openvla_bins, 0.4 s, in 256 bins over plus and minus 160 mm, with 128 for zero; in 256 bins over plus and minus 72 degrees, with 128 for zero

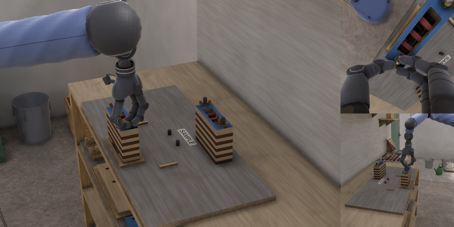R -128 36 1793, 3 88 47, 57 -41 71, 4, tips 0 -16 159, 15 14 160, -15 7 159. Base. Camera 1025, -3 -88 -47

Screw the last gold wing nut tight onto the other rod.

127 129 127 129 167 149 0 128 128 128 128 128 128 128 128 128 128 128 128
